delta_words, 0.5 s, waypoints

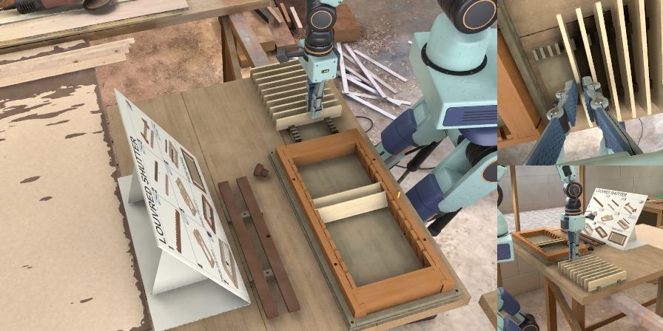R 138 1005 1138, 0 100 1, -30 -1 95, 12. Camera 1056, -2 73 69, 100 2 0

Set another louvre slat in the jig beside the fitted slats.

R right 0 close 12
